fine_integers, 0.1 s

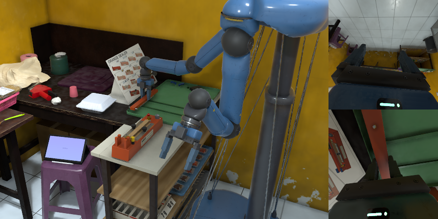R 615 -359 46, 0 0 -100, -98 19 0, 31. L 228 543 258, 23 52 -82, -91 41 0, 94. Base. Camera 35 1485 932, 22 -87 -45, -97 -25 2
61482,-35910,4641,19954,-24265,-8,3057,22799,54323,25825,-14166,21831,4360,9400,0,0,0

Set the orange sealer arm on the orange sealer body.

61057,-33709,7205,19934,-24265,-19,22,22747,54353,25836,-14166,21827,4356,9400,4,-12,0
